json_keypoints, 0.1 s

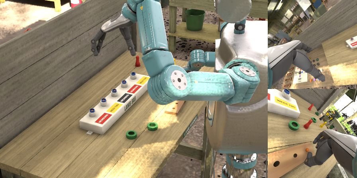R 260 -455 39, 1 0 -100, 37 -93 0, 24, tips 16 19 107, 16 74 108, 6 43 74. L 459 250 530, 0 0 -100, -100 0 0, 96, tips 15 12 123, 21 -106 124, 4 -106 125. Base. Camera 180 1476 1087, 15 -86 -48, -99 -16 -2
{"right": {"points": [258.7, -454.6, 159.2, 251.4, -434.4, 39.2, 267.9, -475.3, 39.3], "thumb": [16.1, 19.5, 106.8], "index": [16.4, 74.1, 107.8], "middle": [5.7, 43.1, 73.9]}, "left": {"points": [458.4, 250.7, 649.7, 400.5, 250.3, 529.7, 516.5, 250.3, 529.8], "thumb": [15.2, 12.0, 123.1], "index": [21.2, -105.7, 124.2], "middle": [4.1, -106.2, 125.3]}, "base": [0.0, 0.0, 0.000]}

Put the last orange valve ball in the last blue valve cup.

{"right": {"points": [258.8, -454.5, 158.2, 251.8, -435.5, 38.1, 267.3, -473.9, 38.3], "thumb": [16.1, 22.5, 106.8], "index": [16.4, 71.1, 107.8], "middle": [6.2, 43.3, 73.5]}, "left": {"points": [458.2, 250.8, 649.8, 400.4, 250.4, 529.7, 516.4, 250.4, 529.9]}}
